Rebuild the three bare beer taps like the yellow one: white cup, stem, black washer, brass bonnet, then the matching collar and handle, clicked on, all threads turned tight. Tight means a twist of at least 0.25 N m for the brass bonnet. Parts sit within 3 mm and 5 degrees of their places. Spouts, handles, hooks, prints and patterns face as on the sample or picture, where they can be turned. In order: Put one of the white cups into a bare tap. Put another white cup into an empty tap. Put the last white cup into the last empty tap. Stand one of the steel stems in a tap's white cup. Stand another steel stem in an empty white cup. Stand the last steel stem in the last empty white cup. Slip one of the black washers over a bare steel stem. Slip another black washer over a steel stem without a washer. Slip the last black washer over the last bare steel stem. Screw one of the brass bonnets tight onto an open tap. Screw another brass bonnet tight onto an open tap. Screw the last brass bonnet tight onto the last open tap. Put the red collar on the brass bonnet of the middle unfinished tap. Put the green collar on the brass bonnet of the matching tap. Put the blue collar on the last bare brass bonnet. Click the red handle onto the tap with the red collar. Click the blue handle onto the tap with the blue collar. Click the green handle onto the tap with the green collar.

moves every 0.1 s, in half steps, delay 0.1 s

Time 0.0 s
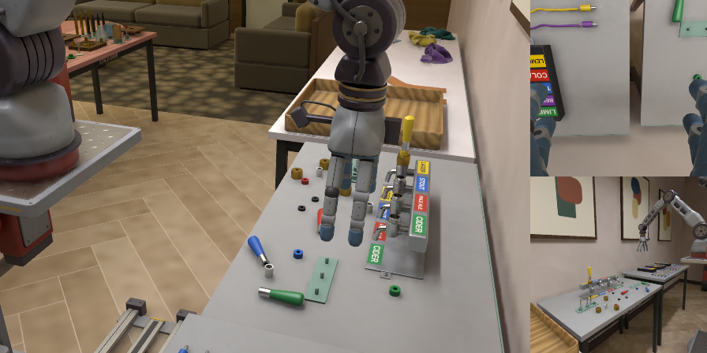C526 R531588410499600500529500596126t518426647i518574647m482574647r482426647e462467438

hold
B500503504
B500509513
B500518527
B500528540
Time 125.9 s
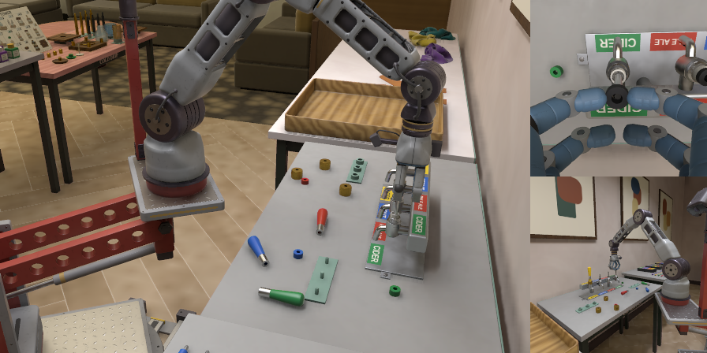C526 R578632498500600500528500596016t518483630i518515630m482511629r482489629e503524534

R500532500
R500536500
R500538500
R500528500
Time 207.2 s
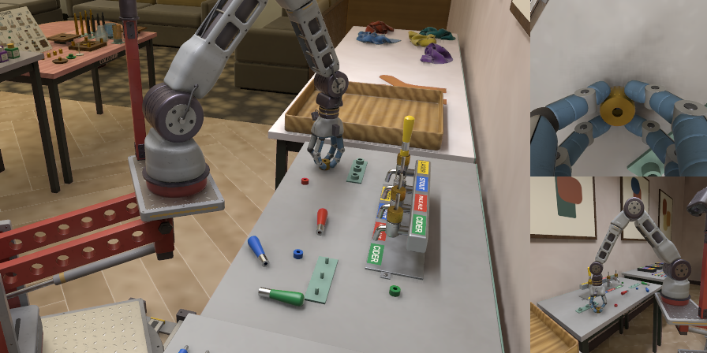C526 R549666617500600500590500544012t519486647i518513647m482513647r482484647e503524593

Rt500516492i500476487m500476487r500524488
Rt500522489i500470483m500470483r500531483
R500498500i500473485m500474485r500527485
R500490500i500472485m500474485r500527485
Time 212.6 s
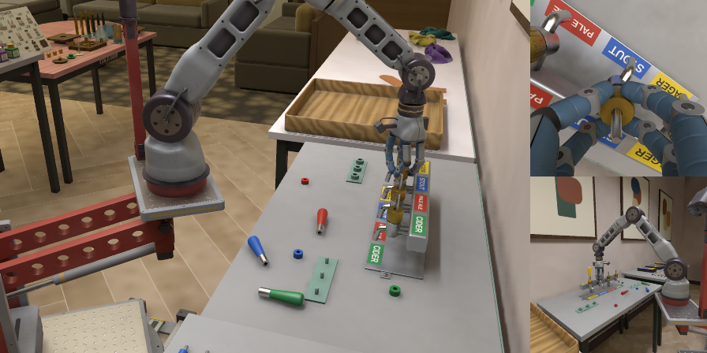C526 R588639549500600500487500599005t519489645i518510645m482508645r482489645e510524556

R499502498500610500500i503481490m503483491r503519490
R499502498500610500500i503481491m503483492r503519491
R499502498500610500500i503481491m503483492r503518491
R499502498500610500500i503481491m503483492r503518491
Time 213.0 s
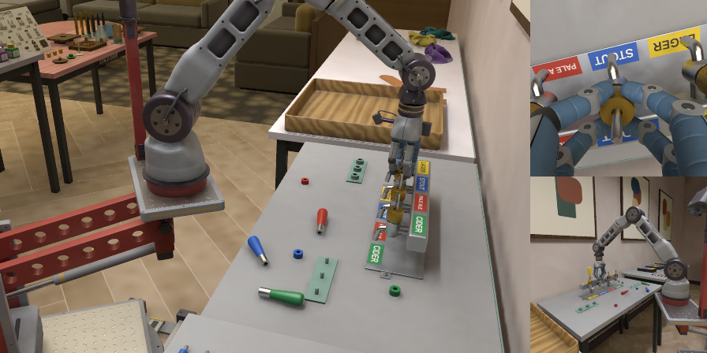C526 R589639548500600500564500577005t519489645i518510645m482508645r482489645e510524555

R498502499500610500500i503481491m503483492r503518491
R498502499500610500500i503481491m503484492r503518491
R498502499500610500500i503481491m503483492r503518491
R498502501502608499500i503481491m503483492r503518491
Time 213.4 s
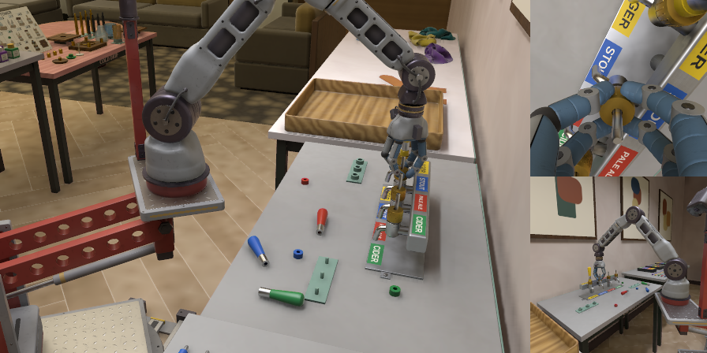C526 R589640548500600500600500504005t519489645i518510645m482508645r482489645e510524556

R498502501502608499500i503481491m503483492r503518491
R498502501502610501500i503481491m503483492r503518491
R500502500502610501500i503481490m503483492r503518491
R501502502500610500500t497512494i503481490m503483492r503518491
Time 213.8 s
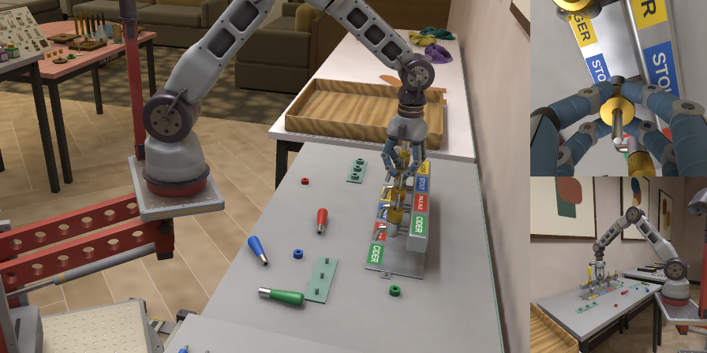C526 R588640548500600500571500429005t519489645i518510645m482508645r482489645e510524555

R501502502500610500500i503481491m503484492r503518491
R501502502502608499500i503481491m503484492r503518491
R501502502502608499500i503481491m503483492r503518491
R502502501502610499500i503481491m503483492r503518491
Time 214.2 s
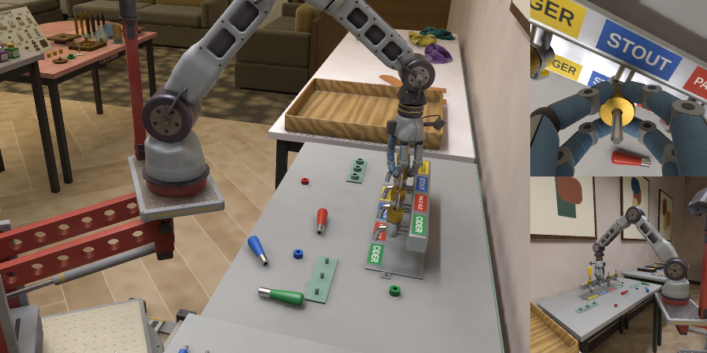C526 R588640548500600500497500400005t519489645i518510645m482508645r482489645e510524555

R502500501501610498500i503481491m503483492r503518491
R502500501499610498500i503481491m504483492r503518491
R502502501500610500500i503481491m504483492r503518491
R504502501502610499500i503481491m504483492r503518491
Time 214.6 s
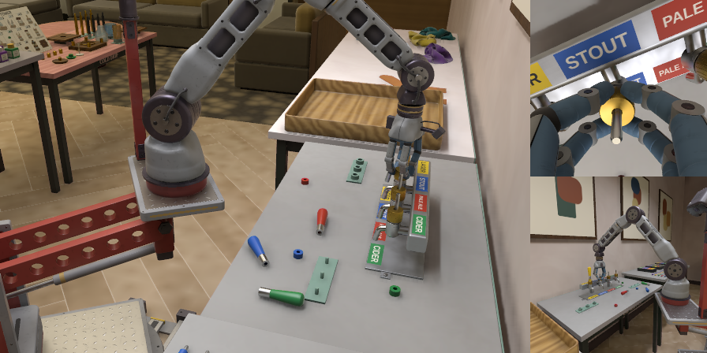C526 R588640548500600500431500428005t519489645i518510645m482508645r482489645e510524556

R504500501501602498500i504481491m504483492r503518491
R504500501499562498500i504481491m504483492r504518491
R504500499499522498500i504481491m504483492r504518491
Ri504481491m504483492r504518491
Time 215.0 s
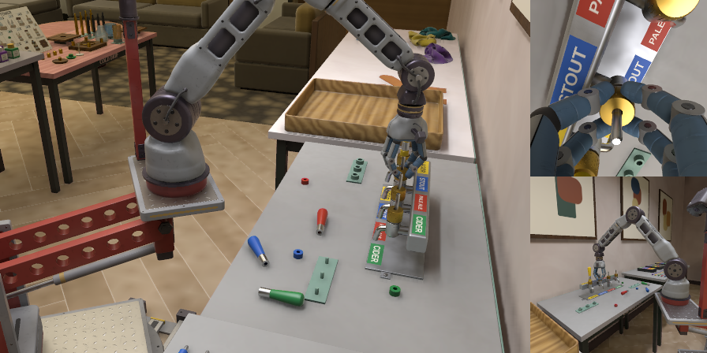C526 R588640548499600500401499488005t519489645i518510645m482509645r482489645e510524556

Ri504481491m504483492r504518491
R504502499t499509496i503485493m503487494r503514494
Rt499503499i501495498m501495498r501505498
R504502499500496500500t500499500i500501500m500501500r500499500
hold
Rt500499500r500499500
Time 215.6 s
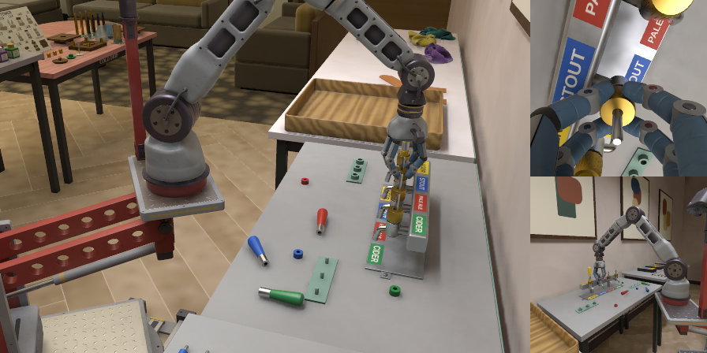C526 R588640548500600500401500488007t519489645i518511646m482510646r482488645e510524556

R502502499t499499500i500500499m500501500r500499500
Rt499497500i500502500m500502500r500497500
Rt499491500i500508500m500510500r500492500
R502500499499492498500t499489501i500510501m500512501r500489501
R500500500499454498500t500491501i500511501m500512500r500489501
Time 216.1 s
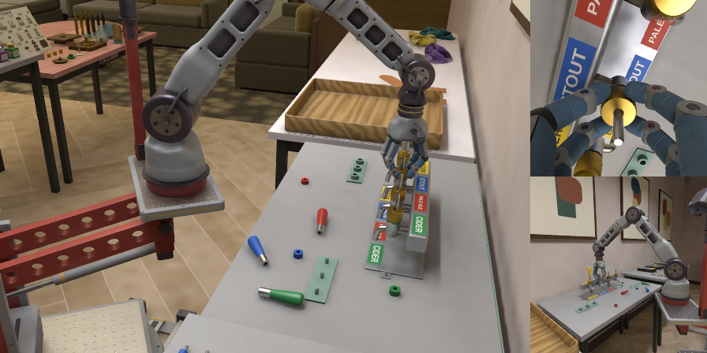C526 R588640548500600500401500487018t518482645i518516646m482516646r482483645e510524555

R500498500500414500500t500498501i500505501m500506501r500496501
R500498500498394501500i500501500m500501500
R500498500498390501500i500498500m500498500r500502500
R500500500500390500500m500498500
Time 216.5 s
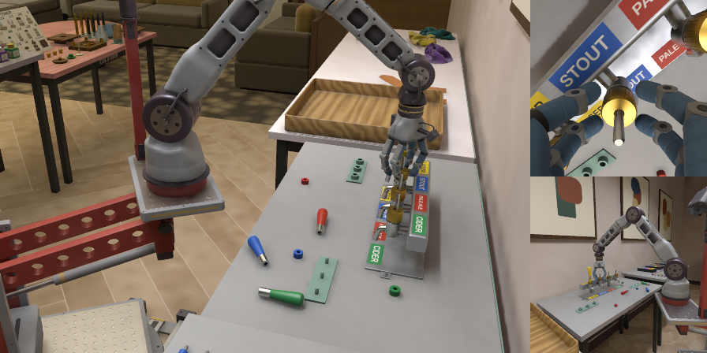C526 R588640548500600500428500430030t518478647i518523646m482524646r482477646e510524556

R500500500500390500500r500501500
R500500500500390500500
R500500500500388500500
R500500500500388500500
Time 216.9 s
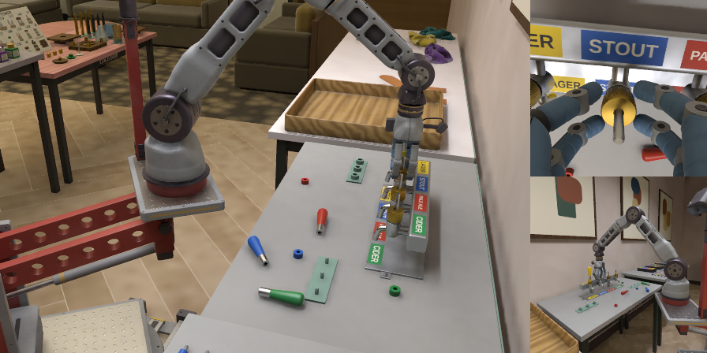C526 R588640548500600500493500400028t518478647i518522646m482522646r482478646e510524556

R500500500498390501500
R500500500498390501500
R500500500500390500500
R500500500500390500500
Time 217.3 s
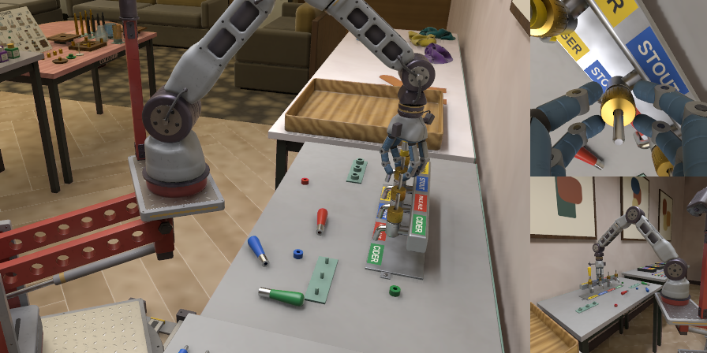C526 R588640548500600500577500436028t518478647i518522646m482522646r482478646e510524556

R500500500500390500500
R500500500500388500500
R500500500500388500500
R500500500498390501500
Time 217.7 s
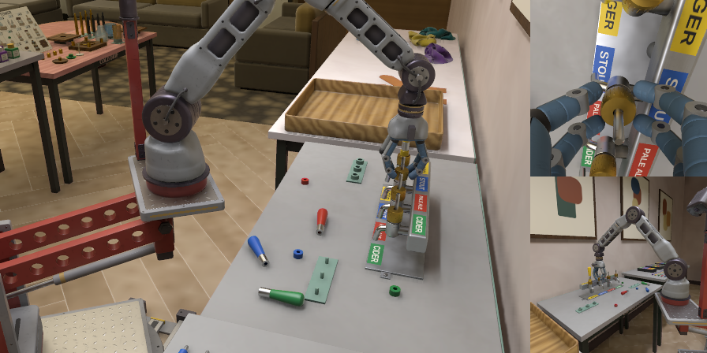C526 R588640548500600500600500503028t518478647i518522646m482522646r482478646e510524555

R500500500498390501500
R500500500500390500500
R500500500500390500500
R500500500500390500500
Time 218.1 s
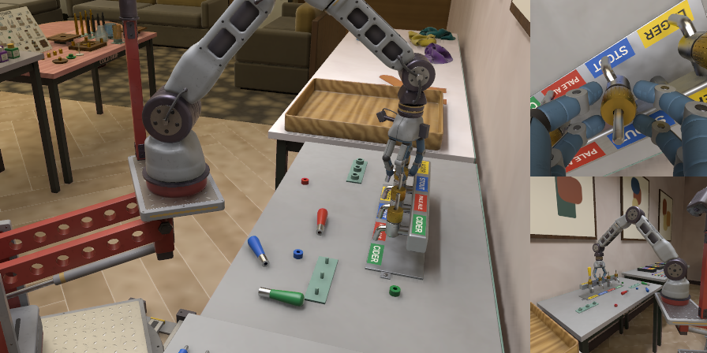C526 R588640548500600500556500583028t518478647i518522646m482522646r482478646e510524555

R500500500498388501500
R500500500498388501500
R500500500500390500500
R500500500500390500500
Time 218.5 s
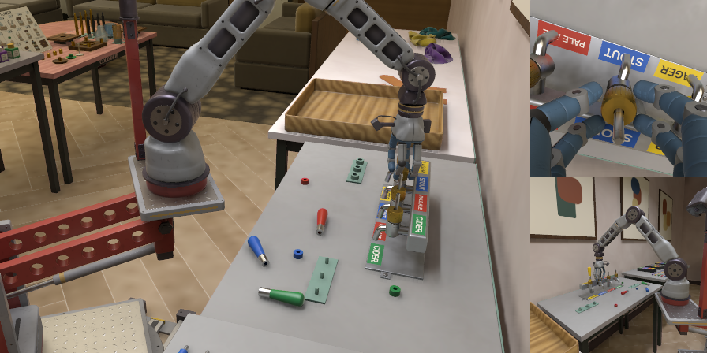C526 R588640548500600500486500599028t518478647i518522646m482522646r482478646e510524556

R500500500500390500500
R500500500500390500500
R500500500500396500500
R500500500499434498500
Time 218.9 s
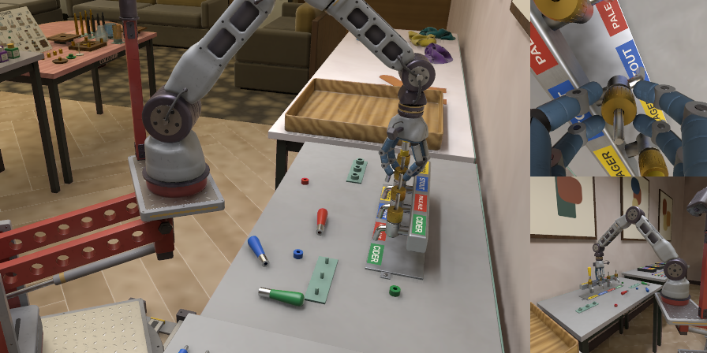C526 R588640548500600500412500548028t518478647i518522646m482522646r482478646e510524555

hold
hold
hold
Rt500503500i500497500m500497500r500503500
R500500500500502500500t500505500i500496500m500495500r500504500
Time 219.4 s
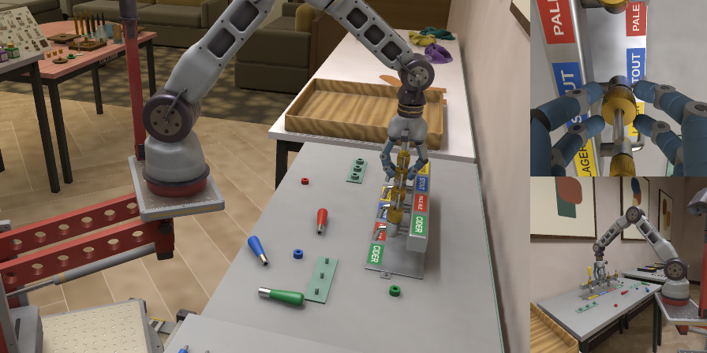C526 R588640548501600500405500531028t518478647i518522646m482522646r482478646e510524555

Rt500505500i500496500r500505500
Rt500505500i500496500m500495500r500505500
Rt500505500i500496500m500495500r500504500
Rt500505500i500496500m500495500r500505500
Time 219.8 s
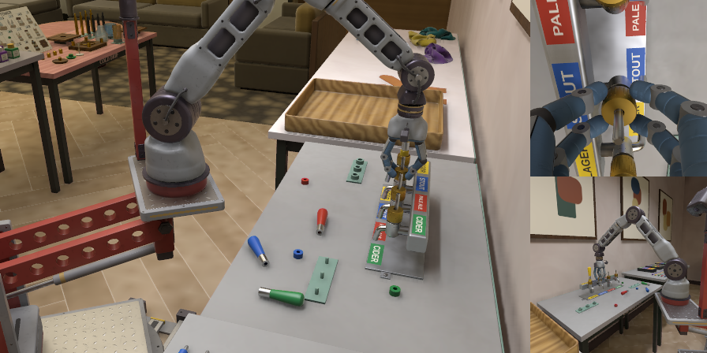C526 R588640548501600500405500531017t518484647i518517646m482517647r482483646e510524555

Rt500505500i500496500m500495500r500505500
R500500500500508500500t500499500i500495500m500501500
R500500500501546502500t500503499i500497499m500496499r500503499
R500500500501586502500t500509496i500489495m500487494r500511495
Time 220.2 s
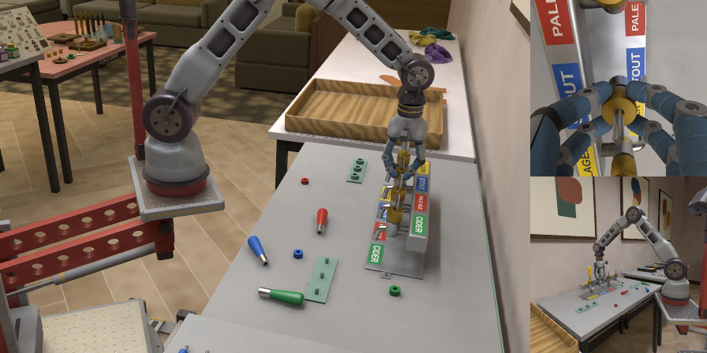C526 R588640548501600500406500534011t518487647i518514647m482515647r482487647e510524555

R500500500500604500500t500515493i500482491m500479490r500518491
R500500500500610500500t500515493i500479490m500478490r500521490
R500498500500612500500
R500498500500612500500
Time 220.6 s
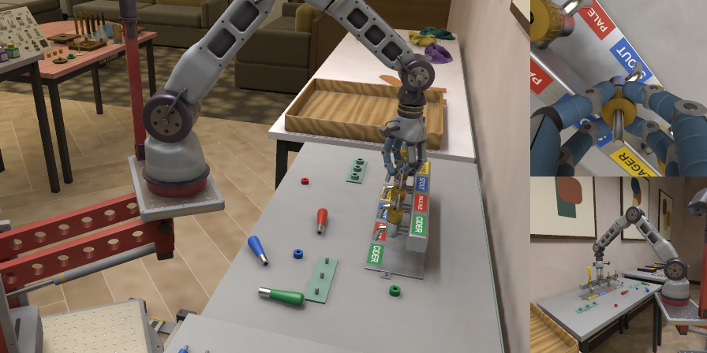C526 R588640548500600500461500592004t519491645i518511645m482511645r482489645e510524556

R500498500502610499500
R500498500502610499500
R500498500500612500500
R500498500500612500500
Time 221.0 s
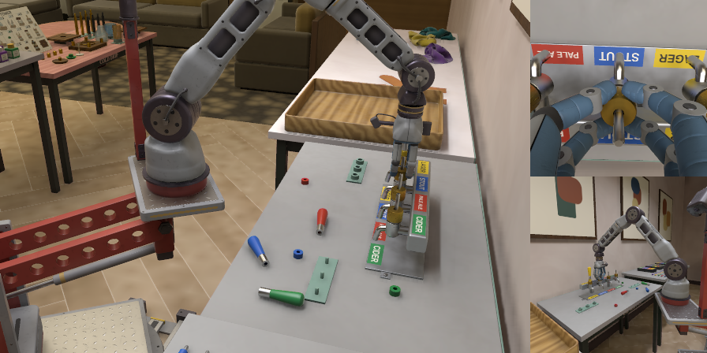C526 R588640548500600500533500594004t520491645i518511645m482510645r482490645e510524555

R500498500502610499500
R500498500502610499500
R500498500500610500500
R500498500500612500500
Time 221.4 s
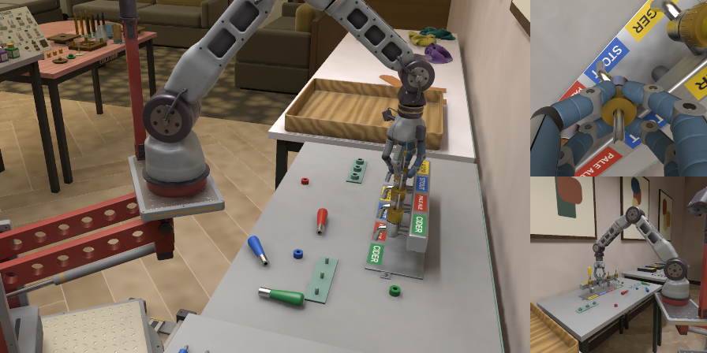C526 R588640548500600500596500529004t520491645i518511645m482510645r482489645e510524556

R500498500502612499500
R500498500502610499500
R500498500502610499500
R500498500500612500500
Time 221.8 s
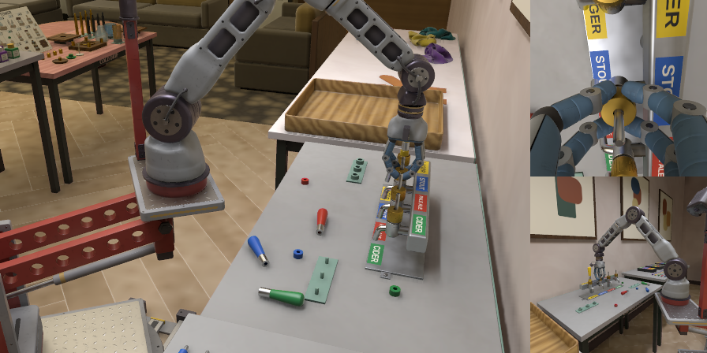C526 R588640548500600500591500458004t520491645i518511645m482510645r482489645e510524555

R502498499500612500500
R502498499502610499500
R500498500501610498500
R500498500499612498500
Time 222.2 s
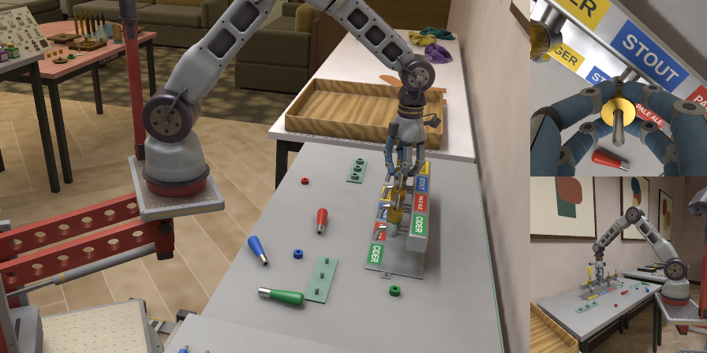C526 R588640548500600500529500404004t520491645i518511645m482510645r482489645e510525555

R502498499500612500500
R502498499500610500500
R502498499500610500500t498512495i501481491m501482492r501519491
R502498499501612498500i501481491m501482492r501519491
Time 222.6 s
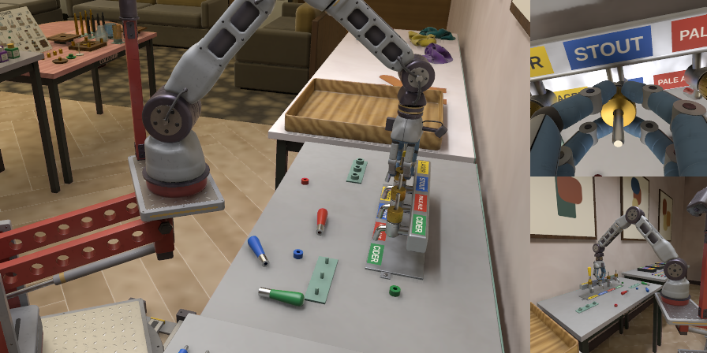C526 R588640548500600500440500420004t520491645i518511645m482510645r482489645e510525556

R502498499501612498500i501481491m501482492r501519491
R502498499500602500500i501481491m501481491r501519491
R500498500500564500500i501480490m501481490r501519490
R500498500500524500500i501480490m501481490r501519490
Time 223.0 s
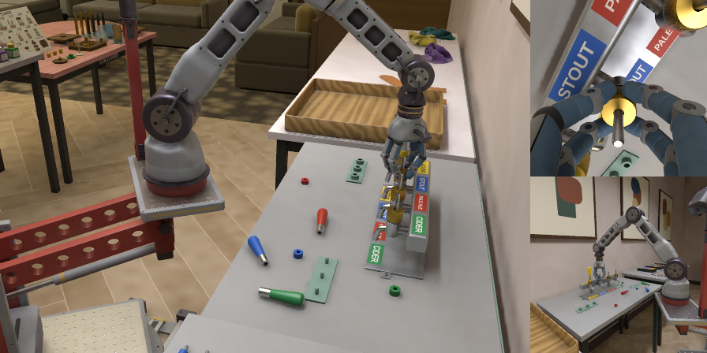C526 R588640548500600500402500479004t519491646i518511646m482511646r482490645e510524556

Ri501480490m501481490r501519490
Ri501481491m501481491r501519491
Ri501481490m501481491r501519491
Ri502481490m502481491r502519491
Ri502480490m502481491r502519491
R502496499i502480490m502481491r502519490
Ri502481490m502481491r502519490
Ri502481490m502481491r502519490
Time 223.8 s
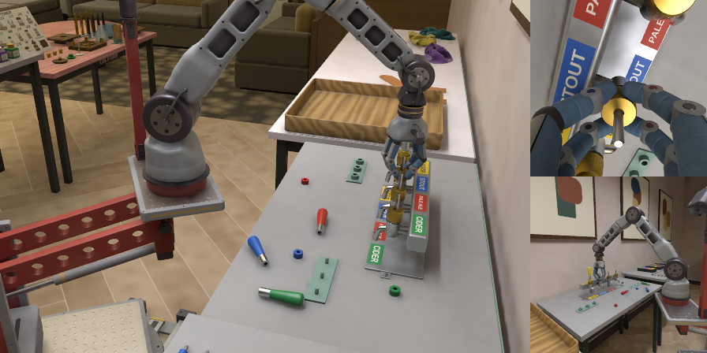C526 R588640548500600500401500489004t519491646i518511645m482511646r482490645e510525556

Ri502481490m502481490r502519490
Ri502481490m502481490r502519490
Rt499506497i501490496m501490496r501510496
R500496500500498500500t500499500i500499500m500499500r500501500
Ri500501500m500501500r500499500
R502498499500498500500
Rt500500499i500500499m500500499r500500499
R500498500t500499499i500500499m500500499r500499499
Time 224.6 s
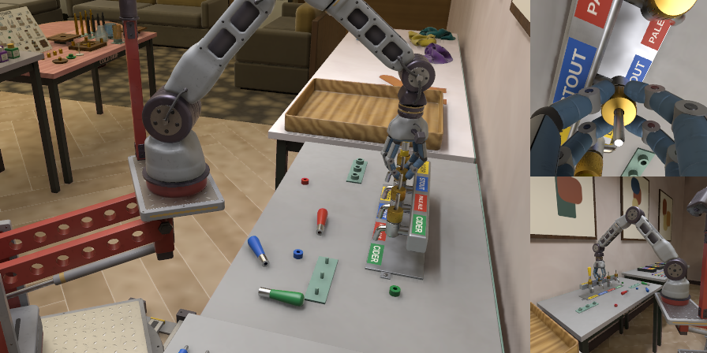C526 R588640548500600500401500488008t520489646i518514646m482513646r482488646e510525556

Rt499494500i500504499m500504499r500495500
Rt499488501i500509500m500509500r500490501
R500500500500476500500t499487501i500510500m500510500r500488501
R500500500500432500500t499494501m500508501r500493501
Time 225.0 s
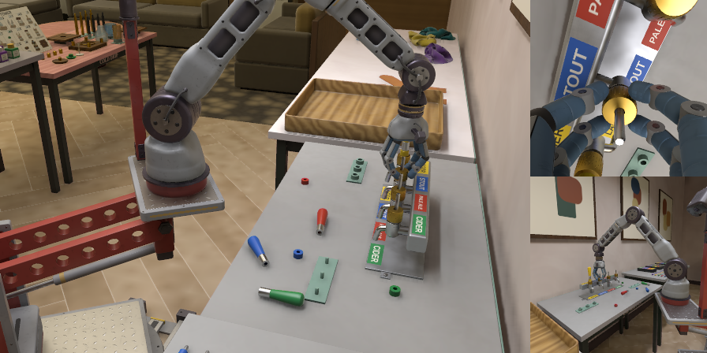C526 R589640548500600500402500481026t519479646i518521646m482520646r482480646e510524556

R500500500500402500500i500502500m500502500r500498500
R500500500498392501500i500499501
R500500500498390499500t500501500m500498500r500502500
R500500500500390500500r500501500
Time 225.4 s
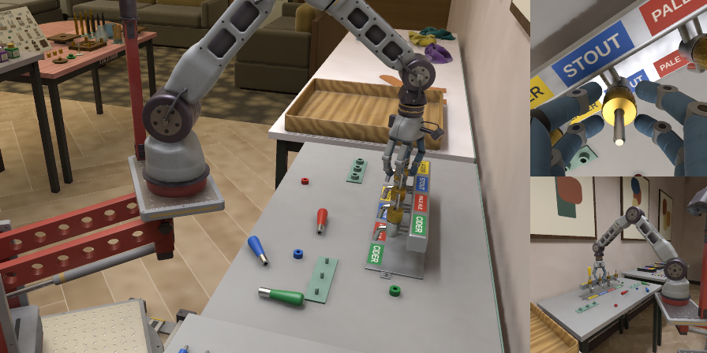C526 R589640548500600499444500417029t518478647i518523647m482523646r482477646e510524556

R498500499500390500500i500499500
R500502500500390500500
R500500500500388500500
R500500500500388500500
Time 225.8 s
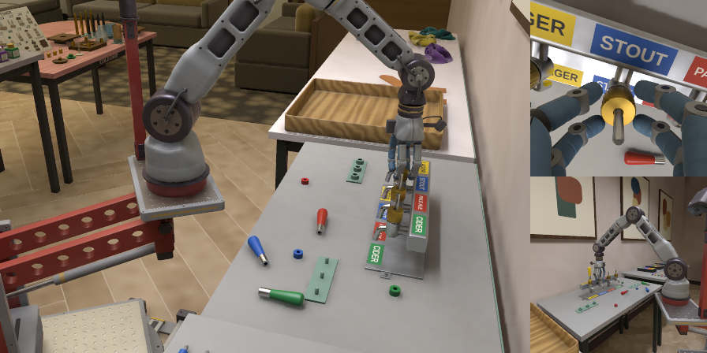C526 R589640548500600500513500401028t518478647i518522647m482522646r482478646e510524556

R500498500500390500500
R500500500498390501500
R500500500498390501500
R500500500500390500500
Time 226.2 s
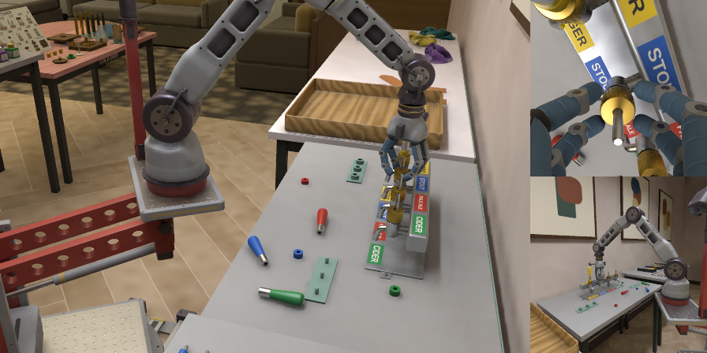C526 R588640548500600500583500444028t518478647i518522647m482522646r482478646e510524555

R500500500500388500500
R500500500500388500500
R500500500500390500500
R500500500498390501500
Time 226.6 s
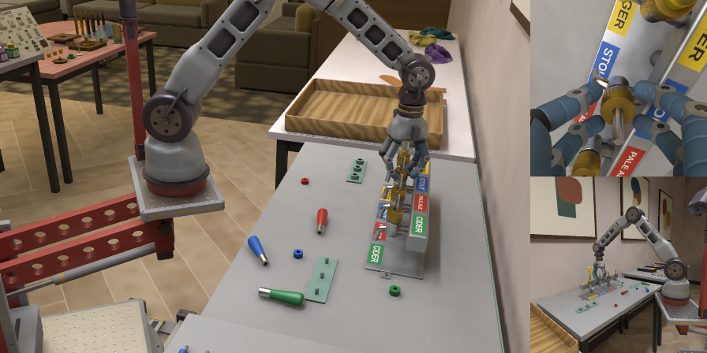C526 R588640548500600501594500534028t518478647i518522647m482522646r482478646e510524555

R500500500498390501500
R500500500500388500500
R500500500500388500500
R500500500500390500500
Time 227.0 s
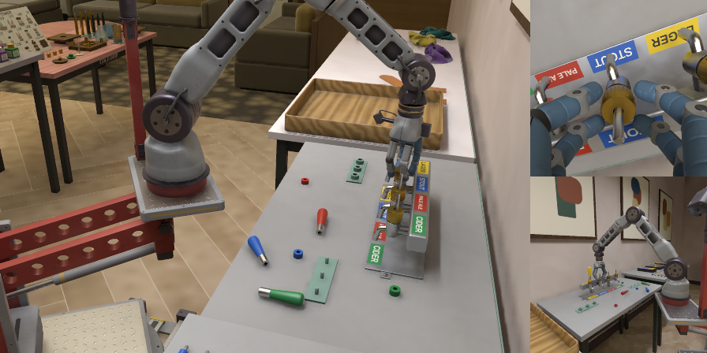C526 R588640548500600500538500593028t518478647i518522647m482522646r482478646e510524555

R500500500498390501500
R500500500498390501500
R500500500500390500500
R500500500500388500500
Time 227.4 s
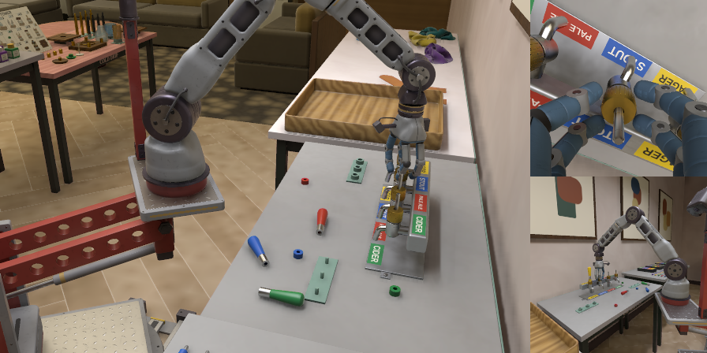C526 R588640548500600500457500590028t518478647i518522647m482522646r482478646e510524556

R500500500500388500500
R500500500500390500500
R500500500500414500500
R500500500499458498500
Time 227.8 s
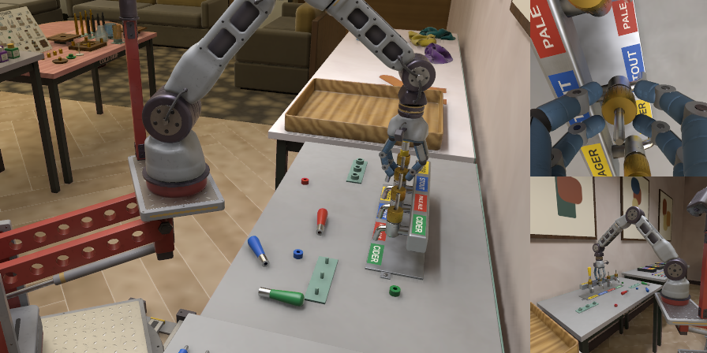C526 R588640548500600500406500535028t518478647i518522647m482522646r482478646e510524555

hold
R500500500
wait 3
R500502500
hold
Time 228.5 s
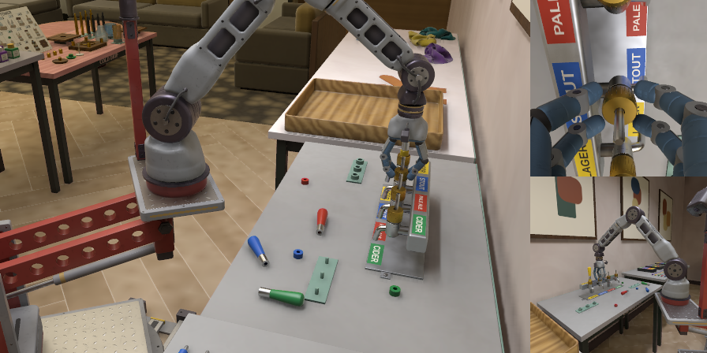C526 R588640548500600500405500530028t518478647i518522647m482522646r482478646e510524555

hold
hold
R500500500500502500500t500504500i500496500m500497500r500503500
Rt500505500i500495500m500496500r500505500
Rt500505500i500495500m500496500
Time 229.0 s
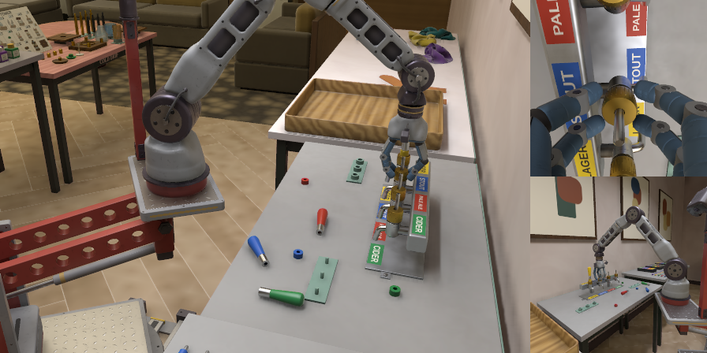C526 R588640548500600500405500531025t518480647i518521647m482520646r482479646e510524555

Rt500505500i500495500m500496500r500505500
Rt500505500i500495500m500496500r500505500
Rt500505500i500495500m500496500r500505500
Rt500503500i500494500m500496500r500505500
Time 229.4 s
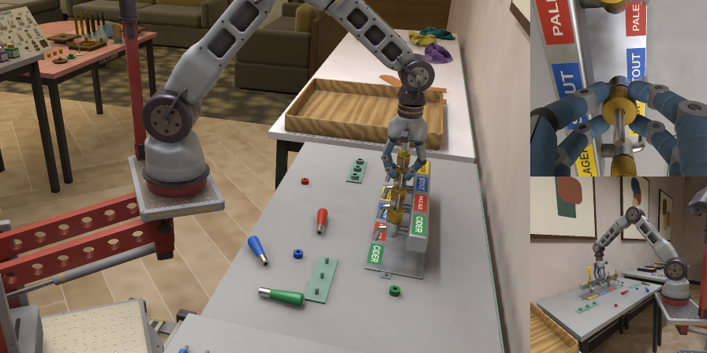C526 R588640548500600500405500531015t518485647i518516647m482517646r482484647e510524555

R500500500500508500500t500500499i500500499m500501500r500505500
R500500500501546502500t500506497i500492496m500492497r500507497
R500500500501586502500t500512495i500484492m500484493r500515493
R500500500500604500500i500484493
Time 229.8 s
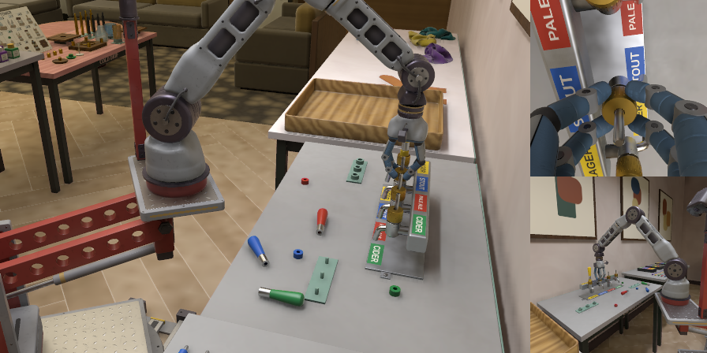C526 R588640548500600500411500545011t518487646i518514646m482515646r482488647e510524555

R500500500500610500500t500510496i500484493r500515493
R501498502500612500500t500510495i500482492m500485493r500516492
R501498502502610499500t499512495i500480491m500483493r500519491
R500498500502610499500t499512494i500480490m500482492r500519490
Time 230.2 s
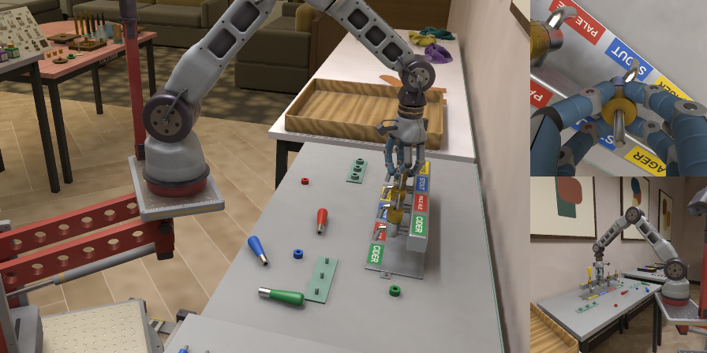C526 R588640548500600500481500598005t519490645i518511645m482511645r482489646e510525555

R500498500500612500500t499513494i500480490r500520489
R500498500500612500500i500479490r500521490
R500498500502610499500r500519490
R500498500502610499500
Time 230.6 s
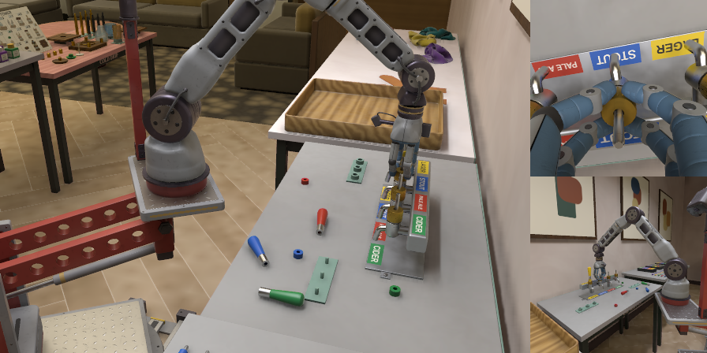C526 R588640548500600500552500585004t519491645i518511645m482511645r482490645e510525555

R500498500500612500500
R502498499500612500500
R502498499502610499500
R500498500502610499500
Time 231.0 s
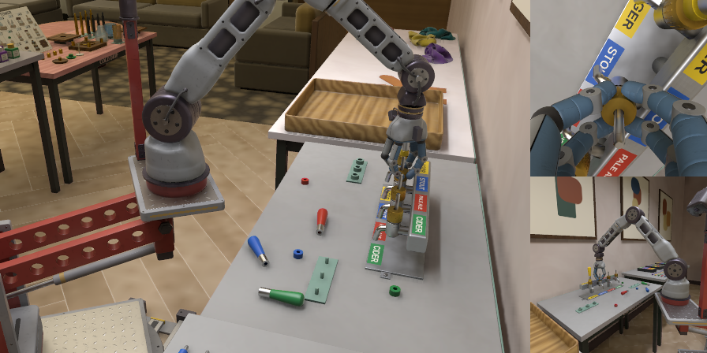C526 R588640548500600500598500519004t519491645i518510646m482511645r482489645e510525555

R500498500500612500500
R500498500500612500500
R500498500500610500500
R500498500502610499500
